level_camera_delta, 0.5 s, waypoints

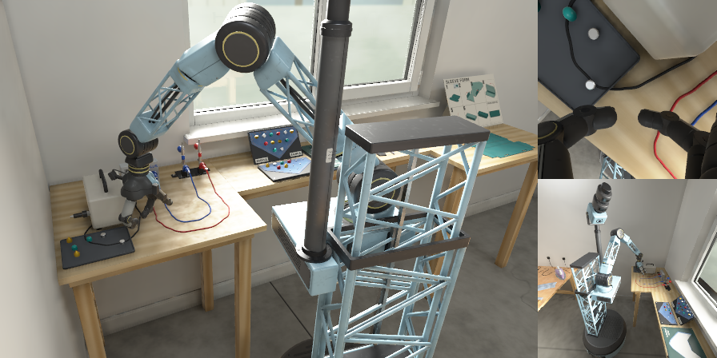R -385 715 1086, -11 99 4, 34 0 94, 25, tips 0 -25 158, 30 123 159, 0 23 160, -30 122 159. Base. Camera 773, 1 46 89, 100 -3 0

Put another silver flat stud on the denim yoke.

R457523453498519486501t500500500i500502498m500500500r500503497 B500500500
